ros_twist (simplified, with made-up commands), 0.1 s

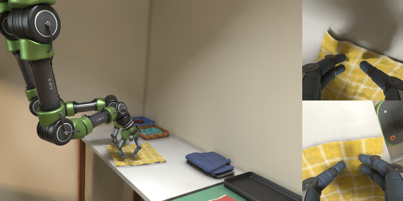R 532 -75 839, -2 1 -100, -94 35 2, 26, tips 0 -22 145, 12 20 146, -12 21 146. L 580 105 837, -3 0 -100, 100 6 -3, 25, tips 0 22 145, 12 -21 147, -12 -21 147. Base. Camera -96 -1167 1376, 55 81 -20, 83 -55 6

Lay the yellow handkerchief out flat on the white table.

right_twist: {linear: {x: 0.000, y: 0.001, z: -0.025}, angular: {x: 0.00, y: 0.00, z: 0.00}}
right_gripper: {position: 0.025}
right_thumb: {thumb_x: 0.000, thumb_y: 0.000, thumb_z: 0.000}
right_index: {index_x: 0.000, index_y: 0.000, index_z: 0.000}
right_middle: {middle_x: 0.000, middle_y: 0.000, middle_z: 0.000}
left_twist: {linear: {x: -0.001, y: 0.002, z: -0.023}, angular: {x: 0.00, y: 0.00, z: 0.00}}
left_gripper: {position: 0.025}
left_thumb: {thumb_x: 0.000, thumb_y: 0.000, thumb_z: 0.000}
left_index: {index_x: 0.000, index_y: 0.000, index_z: 0.000}
left_middle: {middle_x: 0.000, middle_y: 0.000, middle_z: 0.000}
cmd_vel: {linear: {x: 0.000, y: 0.000}, angular: {z: 0.00}}
